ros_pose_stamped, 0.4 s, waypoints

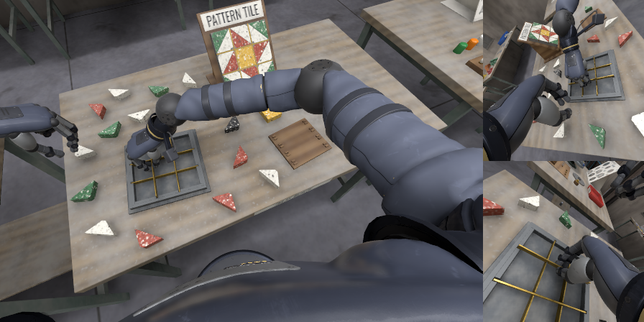R 467 165 36, 1 5 -100, 1 100 5, 0, tips 16 39 124, 24 52 125, 6 54 125, -10 42 58, -22 41 52. L 460 300 189, 0 0 -100, -50 86 0, 12, tips 16 -34 124, 24 -60 126, 7 -60 125, -10 -40 66, -21 -39 60. Base. Camera 114 -15 609, 47 -12 -88, -24 -97 0
right_pose: {position: {x: 0.4674, y: 0.1646, z: 0.0360}, orientation: {x: 0.005, y: 1.000, z: 0.024, w: 0.004}}
right_gripper: {position: 0.0000}
right_thumb: {thumb_x: 0.0155, thumb_y: 0.0391, thumb_z: 0.1245}
right_index: {index_x: 0.0243, index_y: 0.0525, index_z: 0.1254}
right_middle: {middle_x: 0.0064, middle_y: 0.0541, middle_z: 0.1250}
right_ring: {ring_x: -0.0096, ring_y: 0.0418, ring_z: 0.0578}
right_little: {little_x: -0.0215, little_y: 0.0407, little_z: 0.0522}
left_pose: {position: {x: 0.4601, y: 0.3005, z: 0.1892}, orientation: {x: 0.260, y: -0.966, z: 0.001, w: 0.001}}
left_gripper: {position: 0.0115}
left_thumb: {thumb_x: 0.0156, thumb_y: -0.0338, thumb_z: 0.1242}
left_index: {index_x: 0.0241, index_y: -0.0603, index_z: 0.1255}
left_middle: {middle_x: 0.0066, middle_y: -0.0604, middle_z: 0.1252}
left_ring: {ring_x: -0.0096, ring_y: -0.0399, ring_z: 0.0660}
left_little: {little_x: -0.0213, little_y: -0.0394, little_z: 0.0596}
base: {forward: 0.0000, left: 0.0000, turn_left: 0.000}

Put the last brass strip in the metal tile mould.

right_pose: {position: {x: 0.4676, y: 0.1639, z: 0.0289}, orientation: {x: 0.005, y: 1.000, z: 0.024, w: 0.004}}
right_thumb: {thumb_x: 0.0171, thumb_y: 0.0468, thumb_z: 0.1222}
right_index: {index_x: 0.0232, index_y: 0.0483, index_z: 0.1239}
right_middle: {middle_x: 0.0060, middle_y: 0.0507, middle_z: 0.1233}
right_ring: {ring_x: -0.0098, ring_y: 0.0412, ring_z: 0.0584}
right_little: {little_x: -0.0213, little_y: 0.0407, little_z: 0.0521}
left_pose: {position: {x: 0.4601, y: 0.3003, z: 0.1893}, orientation: {x: 0.260, y: -0.966, z: 0.001, w: 0.001}}
left_thumb: {thumb_x: 0.0154, thumb_y: -0.0333, thumb_z: 0.1242}
left_middle: {middle_x: 0.0065, middle_y: -0.0609, middle_z: 0.1260}
left_little: {little_x: -0.0211, little_y: -0.0394, little_z: 0.0596}
base: {forward: -0.0003, left: 0.0000, turn_left: 0.000}
